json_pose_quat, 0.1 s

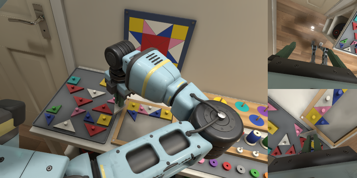R 467 -295 70, 0 1 -100, -64 -76 -1, 10. L 421 223 241, 0 0 -100, 0 -100 0, 110. Camera 29 -382 579, 71 6 -70, 14 -99 6
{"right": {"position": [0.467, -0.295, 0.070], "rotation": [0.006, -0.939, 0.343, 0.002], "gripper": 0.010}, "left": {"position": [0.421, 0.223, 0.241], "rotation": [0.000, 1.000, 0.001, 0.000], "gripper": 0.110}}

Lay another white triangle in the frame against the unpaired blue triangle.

{"right": {"position": [0.439, -0.327, 0.066], "rotation": [0.003, -0.902, 0.432, 0.005], "gripper": 0.000}, "left": {"position": [0.421, 0.222, 0.241], "rotation": [0.000, 1.000, 0.000, 0.000]}}
